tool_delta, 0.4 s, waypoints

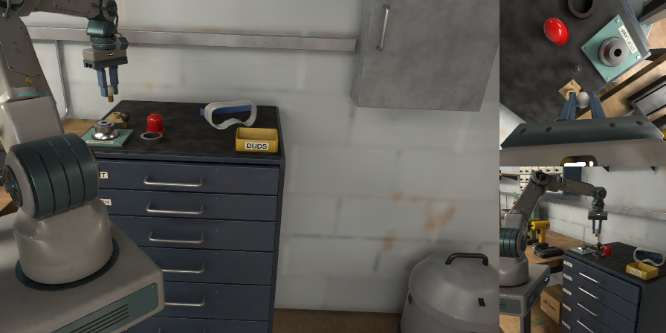R -389 323 1156, 0 100 1, -58 1 -82, 24. Base. Camera 425, 1 43 90, 100 -3 0

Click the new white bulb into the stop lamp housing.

R558566495500501500494 B500500500
